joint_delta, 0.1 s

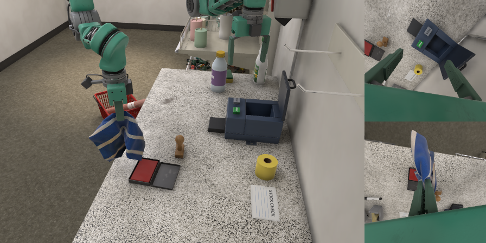R joints -14 -48 55 97 132 132 53, 302 -158 186, 0 0 -100, -100 -5 0, 3. L joints 13 -65 45 138 109 160 96, 179 277 298, 0 0 -100, 0 100 0, 104. Torso joints 552. Base. Camera 1077 -120 705, -81 16 -57, 19 98 0

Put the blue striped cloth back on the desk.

R500500500500500500500502
